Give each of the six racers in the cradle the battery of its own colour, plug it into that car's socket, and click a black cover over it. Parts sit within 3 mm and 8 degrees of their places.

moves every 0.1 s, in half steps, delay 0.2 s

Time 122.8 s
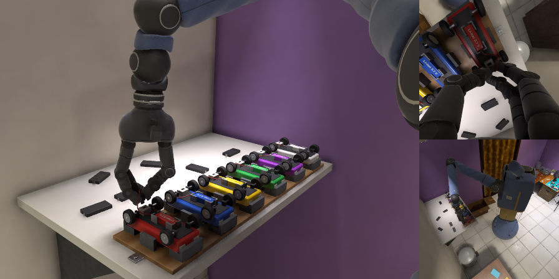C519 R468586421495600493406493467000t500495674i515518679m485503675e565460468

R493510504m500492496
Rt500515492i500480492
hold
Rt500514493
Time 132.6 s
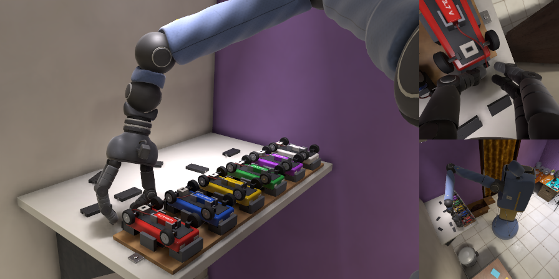C519 R457602421486592465412472462012t500483676i515519678m485517678e568477474

R500494500t500496502
R494490505
R485480508
R476470511t500501499
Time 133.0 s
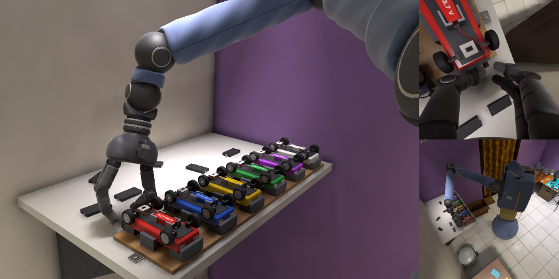C519 R456601422486592465412472462016t500479677i515518678m485517678e568477474

R479468513506494502500t500502499
R493480515515484500500t500502499
R503488518523478501500e472494496
R504490520525474499500e466490494
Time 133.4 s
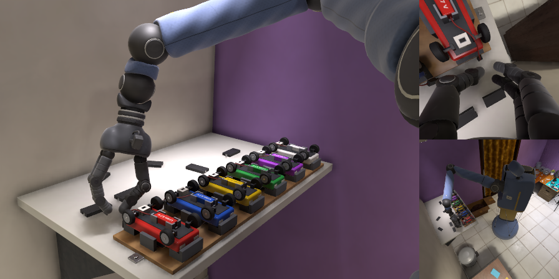C519 R453596425487594468414474456015t500480677i515518678m485517678e566478474

R504490520526472497500e461486492
R504492520526470496500e457480491
R505492518525470495500e456468487
R507490519525472495500e452456479
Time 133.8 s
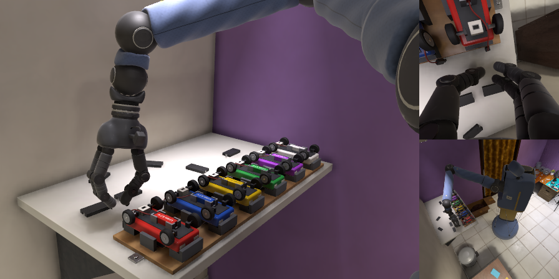C519 R454595431493599484425485436014t500480677i515518678m485517678e558474473

R507490517521476494500
R505492512516480495500
R502494507509488497500
hold
